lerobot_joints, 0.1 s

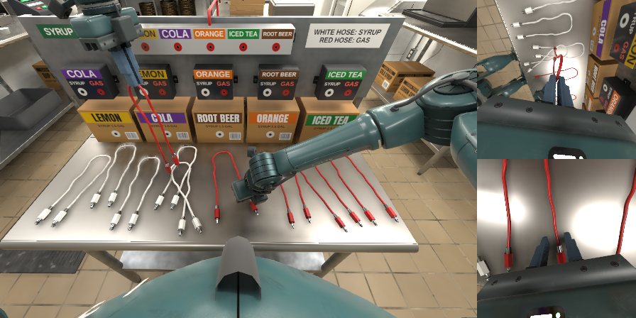R joints 94 18 -124 105 -119 52 -100, 444 -30 15, 32 13 -94, 38 -92 0, 30. L joints 123 33 -116 68 -58 93 -80, 542 233 331, -2 -8 -100, 94 -35 1, 5. Torso joints 350. Base. Head 0 46. Camera 110 0 519, 70 0 -72, 0 -100 0
{"right_j1.pos": 93.5, "right_j2.pos": 17.8, "right_j3.pos": -123.8, "right_j4.pos": 105.4, "right_j5.pos": -119.5, "right_j6.pos": 51.7, "right_j7.pos": -100.4, "right_grip.pos": 28, "left_j1.pos": 123.1, "left_j2.pos": 33.3, "left_j3.pos": -115.7, "left_j4.pos": 68.5, "left_j5.pos": -57.7, "left_j6.pos": 93.5, "left_j7.pos": -80.2, "left_grip.pos": 5, "t1.pos": 350.0, "forward.pos": 0.0, "left.pos": 0.0, "turn_left.pos": 0.0, "pan.pos": -0.1, "tilt.pos": 45.8}

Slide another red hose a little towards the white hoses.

{"right_j1.pos": 93.3, "right_j2.pos": 17.7, "right_j3.pos": -123.9, "right_j4.pos": 105.1, "right_j5.pos": -119.6, "right_j6.pos": 51.6, "right_j7.pos": -100.4, "right_grip.pos": 28, "left_j1.pos": 123.1, "left_j2.pos": 33.2, "left_j3.pos": -115.7, "left_j4.pos": 68.3, "left_j5.pos": -57.6, "left_j6.pos": 93.5, "left_j7.pos": -80.3, "left_grip.pos": 6, "t1.pos": 349.9, "forward.pos": 0.0, "left.pos": 0.0, "turn_left.pos": 0.0, "pan.pos": -0.2, "tilt.pos": 45.7}
